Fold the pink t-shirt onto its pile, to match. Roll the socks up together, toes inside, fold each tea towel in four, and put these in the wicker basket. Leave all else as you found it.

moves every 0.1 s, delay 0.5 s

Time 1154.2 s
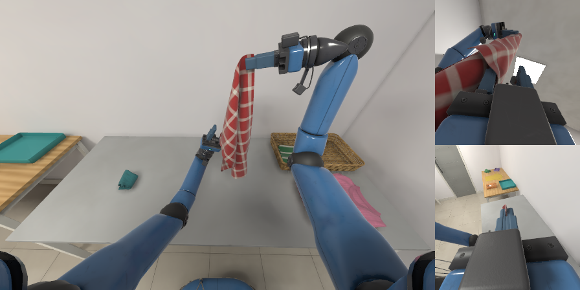C542 R519526366405521525524491597002e570591329 L504586371539410481408462491042e461633305 E500542

L506501500
L504500499
L502500499
hold
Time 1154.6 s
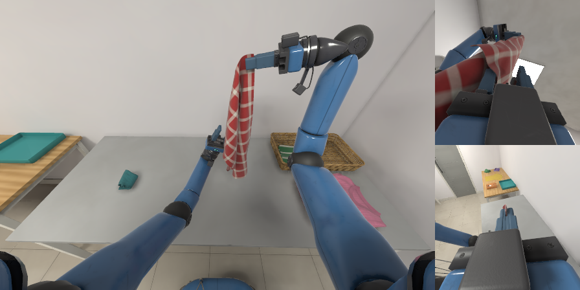C542 R519526366405521525524491597002e570591329 L510586371537409483407464492042e464632305 E500542

hold
L500499500
hold
hold
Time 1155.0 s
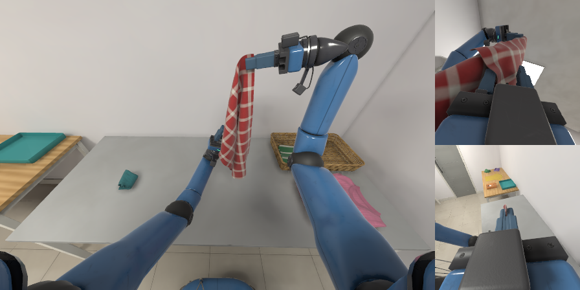C542 R519526366405521525524491597002e570591329 L511586371537409483407464492042e465631305 E500542

hold
hold
hold
hold
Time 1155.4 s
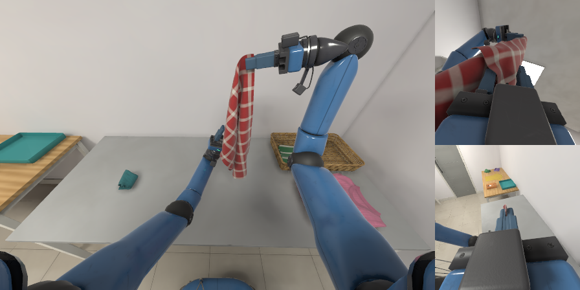C542 R519526366405521525524491597002e570591329 L511586371537409483407464492042e465631306 E500542

hold
hold
hold
hold
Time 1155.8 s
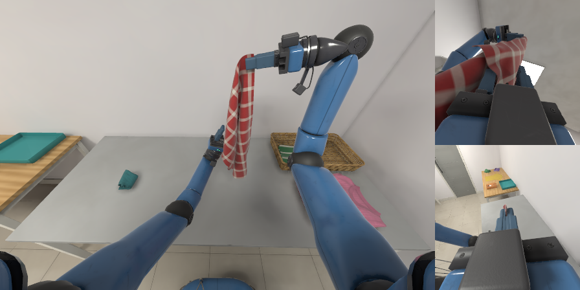C542 R519526366405521525524491597002e570591329 L511586371537409483407464492042e465631306 E500542

hold
hold
hold
hold
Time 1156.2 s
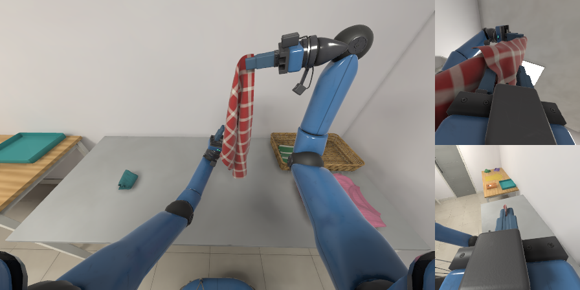C542 R519526366405521525524491597002e570591329 L511586371537409483407464492042e465631306 E500542

L498500499500500500488
L497499499500499500500
L494499499500498500500
L492499499500498501500
L490499498500497501500
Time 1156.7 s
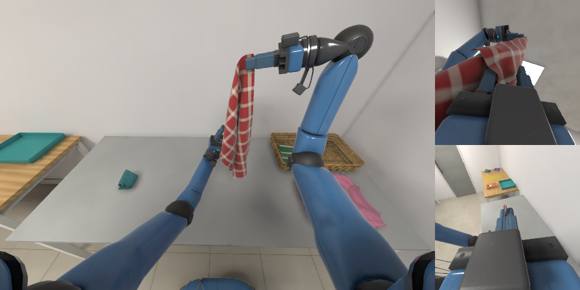C542 R519526366405521525524491597002e570591329 L511586371537409483407464492042e465631306 E500542

L489498497500496501500
L489499495500495501500
L491499494500494501500
L494500493499493501500
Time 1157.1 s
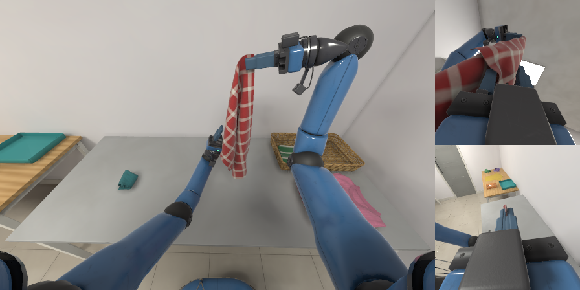C542 R519526366405521525524491597002e570591329 L508586371538409484408463490030e463633304 E500542

L497501493497491501500
L499502492496490501500
L500502490496490500500
L500502489497491500500
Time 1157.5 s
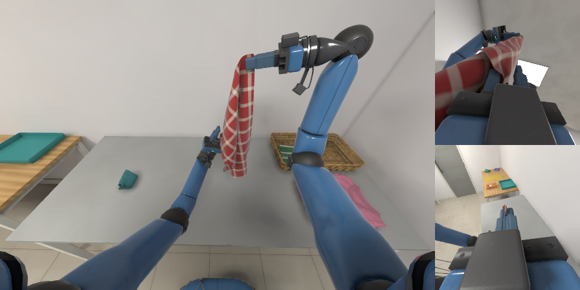C542 R519526366405521525524491597002e570591329 L504586369541410487410461482030e460638300 E500542

L500503489497491501500
L500503490497490501500
L501503490497490500500
L503502490498491500500
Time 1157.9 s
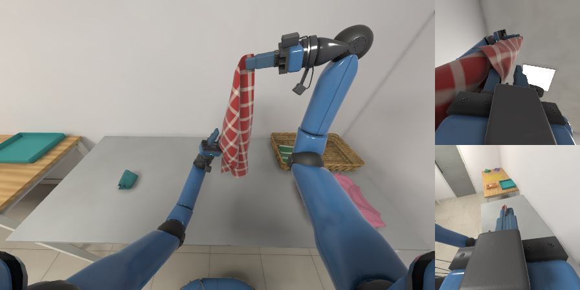C542 R519526366405521525524491597002e570591329 L504586366543410497413459473030e457645290 E500542

L505502490498491500500
L506502490499491500500
L507502491499492501500
L507502491499492501500
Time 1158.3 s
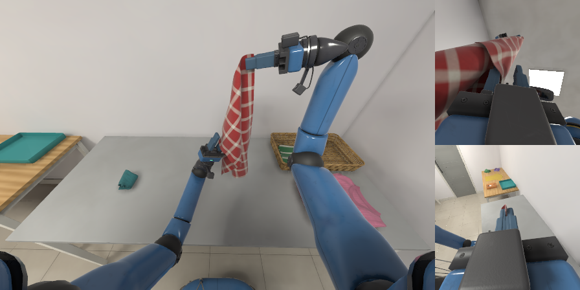C542 R519526366405521525524491597002e570591329 L504588361543410509419457461030e456650281 E500542

L507502491500492501500
L507502491501492501500
L507502491501493502500
L507502491502494502500
